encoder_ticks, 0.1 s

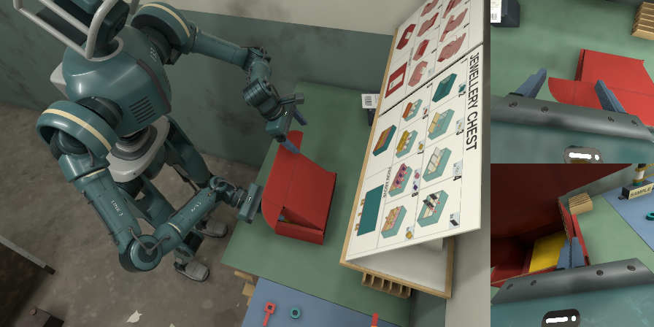R joints 45 31 -94 103 -30 -75 107, 512 -94 96, 95 1 -30, -2 -100 -8, 2. L joints 54 24 -57 111 28 -108 59, 507 114 228, 53 14 -84, 4 -99 -14, 93. Torso joints 453. Base. Camera 677 -552 1041, -29 52 -81, 93 35 -11
2565,2405,981,3216,1706,1199,3263,2,2667,2324,1395,3309,2369,816,2714,93,453,0,0,2048

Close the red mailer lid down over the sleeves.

2563,2405,981,3214,1700,1200,3268,0,2667,2305,1390,3211,2389,842,2677,93,453,0,0,2048
